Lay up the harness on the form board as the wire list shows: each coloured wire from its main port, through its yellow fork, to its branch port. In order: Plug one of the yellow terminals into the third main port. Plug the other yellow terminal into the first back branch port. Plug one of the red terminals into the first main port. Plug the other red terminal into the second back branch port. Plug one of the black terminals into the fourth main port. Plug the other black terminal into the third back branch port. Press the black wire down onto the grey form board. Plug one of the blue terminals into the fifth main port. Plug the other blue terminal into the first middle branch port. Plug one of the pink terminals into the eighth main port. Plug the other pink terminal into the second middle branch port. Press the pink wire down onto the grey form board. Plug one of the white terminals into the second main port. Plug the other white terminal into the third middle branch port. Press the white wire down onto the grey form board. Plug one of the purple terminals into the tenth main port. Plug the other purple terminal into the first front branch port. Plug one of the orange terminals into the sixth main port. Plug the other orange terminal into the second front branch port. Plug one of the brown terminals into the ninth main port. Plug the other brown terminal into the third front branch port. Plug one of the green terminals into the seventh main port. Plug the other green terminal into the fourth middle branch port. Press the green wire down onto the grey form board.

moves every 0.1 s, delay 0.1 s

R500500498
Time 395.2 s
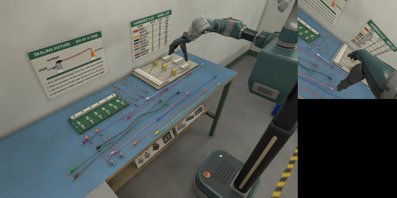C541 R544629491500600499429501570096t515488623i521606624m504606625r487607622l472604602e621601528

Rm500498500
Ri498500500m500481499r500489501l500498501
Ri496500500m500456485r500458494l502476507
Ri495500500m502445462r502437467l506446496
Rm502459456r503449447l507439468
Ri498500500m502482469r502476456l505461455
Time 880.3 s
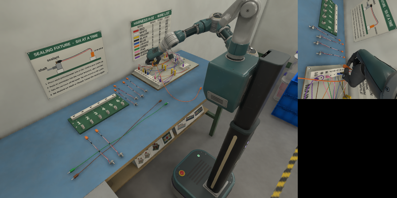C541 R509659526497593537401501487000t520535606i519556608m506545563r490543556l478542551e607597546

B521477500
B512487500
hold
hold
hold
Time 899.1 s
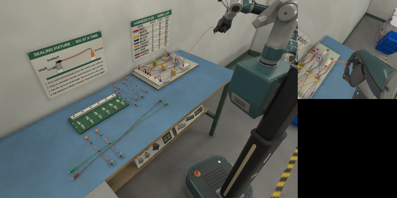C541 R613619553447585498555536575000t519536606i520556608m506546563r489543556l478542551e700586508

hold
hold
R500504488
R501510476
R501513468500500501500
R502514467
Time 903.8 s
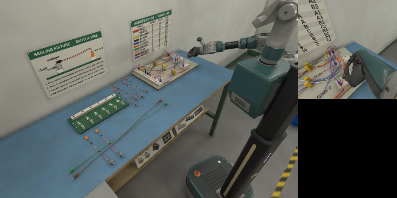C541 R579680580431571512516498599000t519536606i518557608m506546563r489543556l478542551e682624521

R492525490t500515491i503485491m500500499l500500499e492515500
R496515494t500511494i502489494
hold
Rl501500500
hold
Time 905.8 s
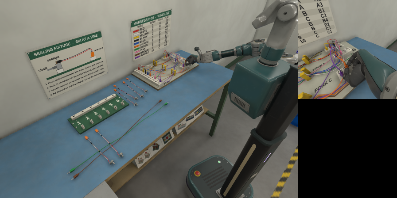C541 R576691578430570514516497599000t518536606i518557609m506546562r490544556l478542550e679631521

hold
hold
R500500499
hold
hold
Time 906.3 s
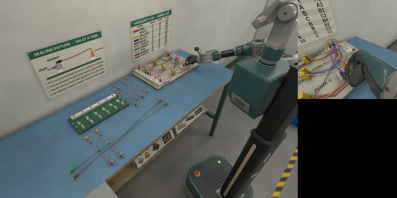C541 R576691578430570514516497599000t518536606i518557609m506546563r490544556l478542550e679631521

R500501499500500499500
R500502499
Rt501512494i503487492
R500500499t501514492i503485490
R500500500t502517490i504483488
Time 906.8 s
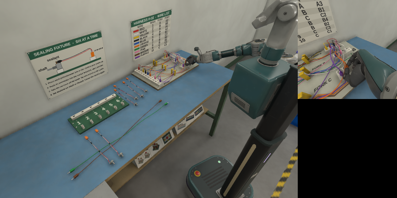C541 R577692578431571514516497599000t518536606i518557609m506546563r490544556l478542550e678631521

R500500501t501519489i504482487
Rt501517490i503484488
R500499501t501519489i504482487
Rt501521487i504480485
Rt502523485i505478483
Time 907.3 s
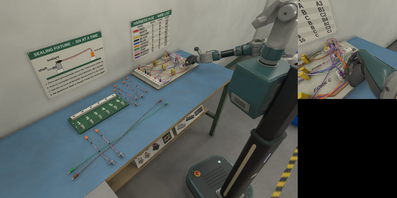C541 R577692578431571514516497599000t518536606i519556609m506546563r490544556l478542550e678631521

hold
hold
R500502499500501500500
R500505498
R500507497
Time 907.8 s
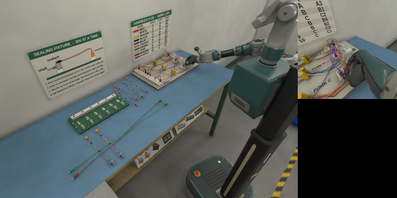C541 R577692578431571514517497598000t518536606i518556609m506546563r490544556l478542550e678631521

R500508498
R500510498
R500511498500500500500
R500511498
hold
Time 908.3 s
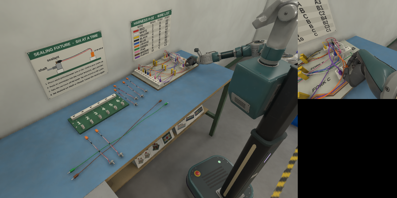C541 R577694578431571515517497598000t519536606i518556608m506546563r490544556l478542550e678633521

hold
R500504499t501518489i504483488
R500501499t500506497i501493497e499496501
R500500499t500499500i500501500
R501499499t500499500
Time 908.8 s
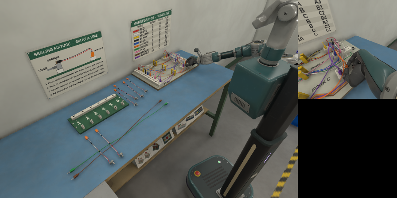C541 R577694578431571514517497598001t519535606i518556608m506546563r490544556l478542550e678632521

R505492498t500498500i500503500
R509484497t500498500i500503500
R512479496t500495500i499506500m500499502r500499501l500499501
R510480496t499497500m500498506r500500503l501497503
R506487497t499499500m500498507r500499504l500498504
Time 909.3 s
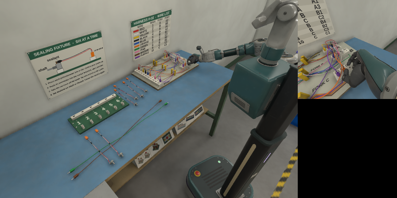C541 R581688577431571514517497598009t519530606i518563608m506544565r490543557l478541551e684629520

Ri500500499m500499507r500498507l501498506
Rm500500506
Rr500500503l501500504
Rr500500502
Rl500500502
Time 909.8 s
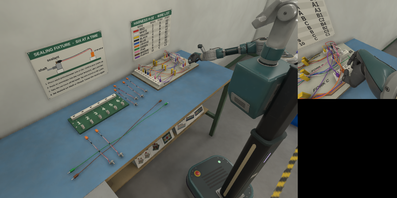C541 R582686577431571514517497598007t518531606i518563608m506543574r490541565l478539559e684628520

hold
R500499498m500500501r500499501
hold
Rr500499501
R499499499
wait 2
R501485498e504490500
R502470495e507482500
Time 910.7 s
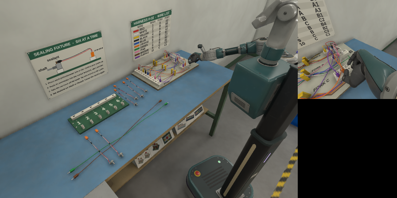C541 R582685577431571514517497598007t518531606i518563608m507543574r490540566l478539559e685627520

R500454488501498497500e508472500
R496452477502495494500
R486464462504489488500
R478484449505485483500e484474504
R473496442506482480500e475474505
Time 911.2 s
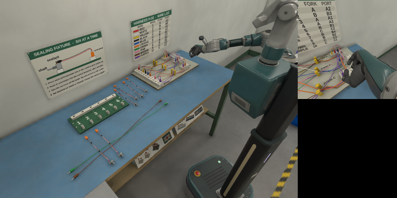C541 R578667563440580509503491600007t518531606i518563608m507543574r490540566l478539559e685613521

R473499442507482480500e469478505
R473502441506482480500e465481504
R472500441506482480500e457476502
R473502441506482480500
R472500441506482480500
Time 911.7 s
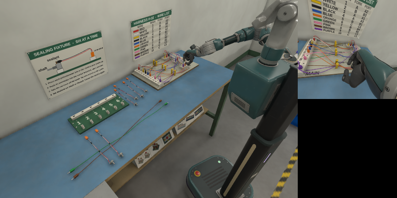C541 R565668534470595504468486594007t518531606i518563608m507543574r490540566l478539559e665602523

R473501441506482480500e444478492
R472501440507482480500
R473502440507482480500
R473502441506483480500
R476501447505484482500e445487475
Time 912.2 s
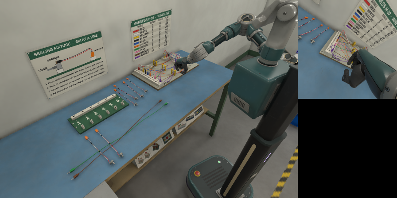C541 R552669505503599510437494578007t518531606i518563608m507543574r490540566l478539559e635592516

R479500455504487485500e454490476
R488500473503492491500e473494484
R495500489
hold
hold
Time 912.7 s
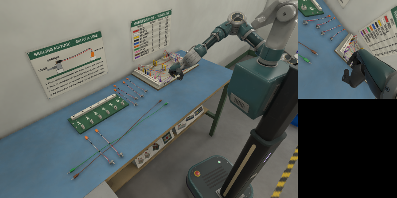C541 R546669494515598515428501569007t518531606i518563608m507543574r490540566l478539559e623589509

hold
hold
B500501500
B500509500
B498522500
B497538500
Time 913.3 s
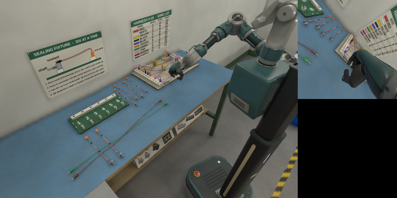C541 R544669493515598514428501569007t518531606i518563608m507543574r490540566l478539559e620589508

B496549500
B496554499
B496551499
B497541499
B498526500
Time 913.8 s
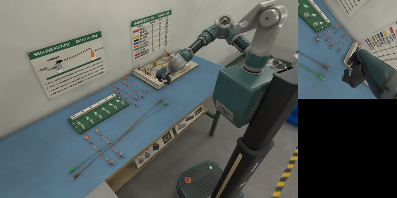C541 R522669479515598515428501569007t518531606i518563608m507543574r490540566l478539559e599589495

hold
hold
hold
hold
hold
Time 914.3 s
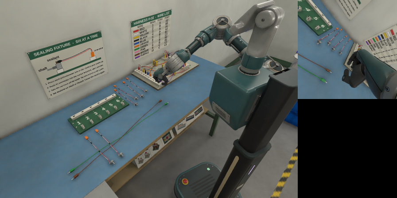C541 R521669479515598514428501569007t518531606i518563608m507543574r490540566l478539559e597589494

hold
hold
hold
R501512499
R502525499
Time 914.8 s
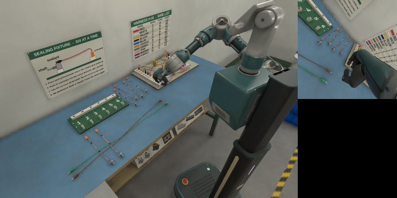C541 R521670479515598515428501569007t518531606i518563608m507543574r490540566l478539559e597590494

R502540498
R502546498
R503545498
R502534499e497534505
R501519499
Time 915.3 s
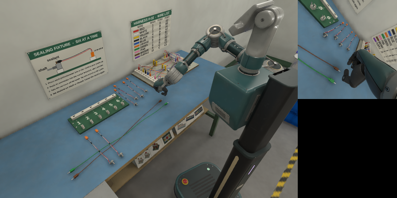C541 R522691478515598515428501569007t518531606i518563608m507543574r490540566l478539559e593605496

R501507499
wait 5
R500499500
hold
hold
hold
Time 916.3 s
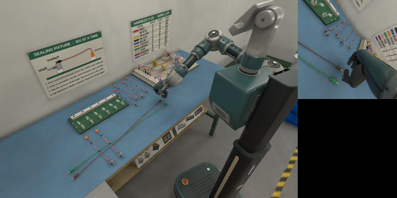C541 R522692478515598515428501569007t518531606i518563608m507543574r490540566l478539559e593607496

R500510499
R500520499e500522502
R500527498e501533503
R500526499
R500521499e500521500
R500515498501499500500e501519500
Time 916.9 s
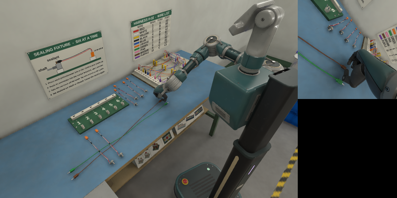C541 R522703478516598515428501569007t518531606i518563608m507543574r490540566l478539559e593619497

R500507499
hold
hold
hold
hold
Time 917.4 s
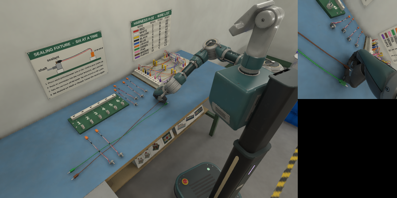C541 R522705479516598515427501569006t517533606i518563608m507543574r490540566l478539559e594621497

R502501497t501503501i501495500
R501499497i500496501
Rt500504500i500496501
R500499498i501495500
Ri501495500
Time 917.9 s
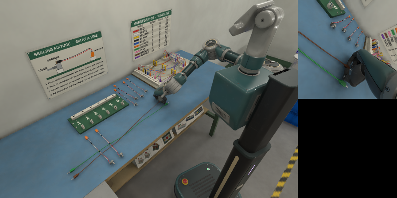C541 R522705478515598515427501569001t518536607i518559608m507543574r490540566l478539559e594621497

Rt500497499i500499499
Rt500502498i500498498m500500499r500500499l501500499
Rt501506496i501495496m500500497r500500497l501500497
Rt501509496i501493496
Rm500500497r500500497
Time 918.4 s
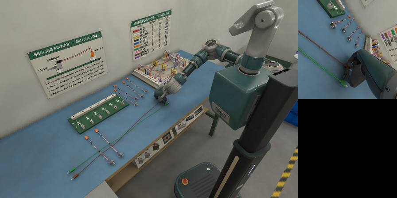C541 R522705478515598515427501569000t518536605i519557607m507543572r490540564l479539558e594621497

Rt501508496i502492496m500500497r500500497l501501497
R502497501m500500497
R504493504m500500497r500500497
R509491509500501500500t501508496i501491496m500500497r500501497l500500498
R514493514
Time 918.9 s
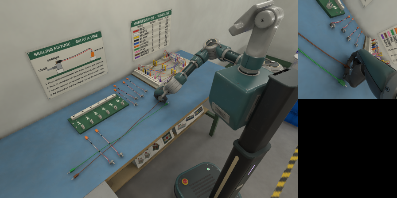C541 R523703479515598515427501569000t518536605i520557607m507543568r490540560l479540554e596620498

R518497519500502500500m500500497r500501497l500500498
R520499522e521492510
R520500522e525496511
R520499522501501500500m500501498r500501499l500501499e529505511
R520499522500502500500e530511510
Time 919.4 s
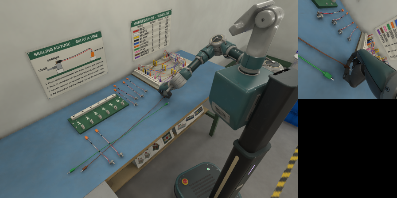C541 R532702489516598515429501570000t518536606i520556608m507544565r490541557l479540552e608619504

R520498523500502500500
R520501522m500501499r499501499l500501500
R520500522501501500500
R519500522501502500500
R519499522e523495504
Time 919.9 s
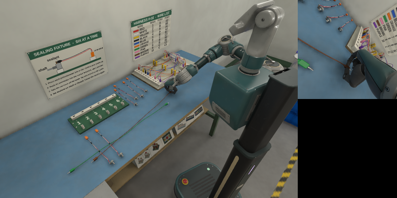C541 R543702501516598515431500572000t518536606i520556608m507545563r490542556l478542551e622619507

R519499521500502500500e523492504
R519499521
R515499516
R508499508
hold
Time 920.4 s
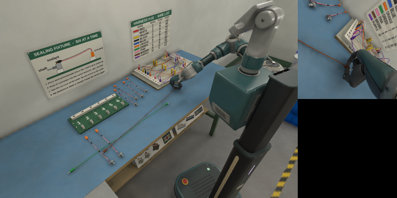C541 R552702511516598514432500574000t518536606i520556608m507545562r490542556l478542551e632617508

hold
hold
hold
R511500510
R523500521
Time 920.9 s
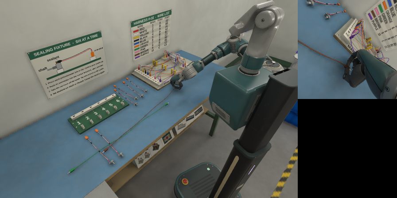C541 R552702511516598514432500574000t518536606i520556608m507545562r490542556l478542551e633617508

R533499529e537495500
R534499530e536492497
R534499531t502509496r500501500
R534500530
R534497531
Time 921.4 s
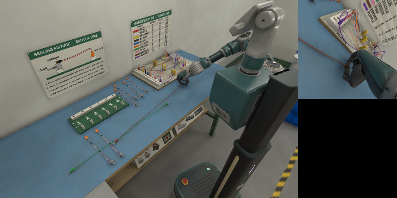C541 R569702525516598514432501574000t518536606i520556608m507545562r490543556l478542551e652614507

R534499530500501499500e531495493
R534499531e529495492
R534499530e529500491
R535499531e532507489
R535499531e526502490
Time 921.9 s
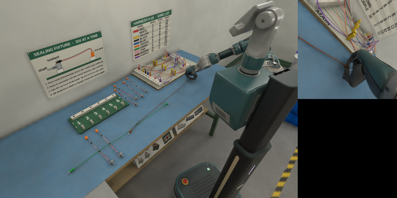C541 R586702541517598513433501574000t518536606i520556608m507545562r490543556l478542551e668614502

R534499531
R533498530501500500500e520502491
R534499530e521507490
R535500530
R534500530
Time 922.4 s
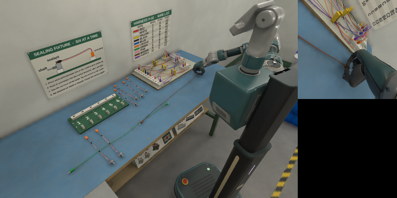C541 R604702557517598514433501574000t518536606i520556608m507545562r490543556l478542551e678615497

R530501527
R522505519
R513507511t501506497i500493496
R505505504t500502499i500498499
Rt500499500i500501500
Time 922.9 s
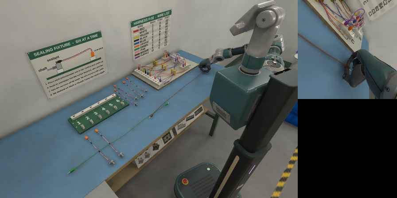C541 R616704567517598513433501574000t519536606i519556608m507545562r490543556l478542551e680616496

Rt500499500
Rt500498500i500502500
Rt500497500i500502500
Rt500494500i500507499m500499502r500499501l500499501
Rt499496500i499506499m500499505r500500503l500500503
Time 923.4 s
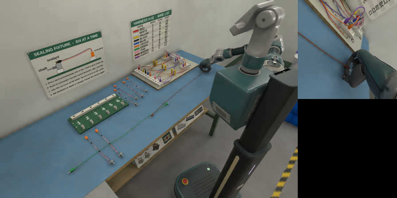C541 R616704567517598514433501574005t518532606i519559608m507545562r490543556l478542551e679616496

Rt499499500i499504500m500499506r500498506l501498505
Rm500500506r500499503l500499503
Rm500500506r500497504l501498504
Rm500500505r500498503
Rl501499503
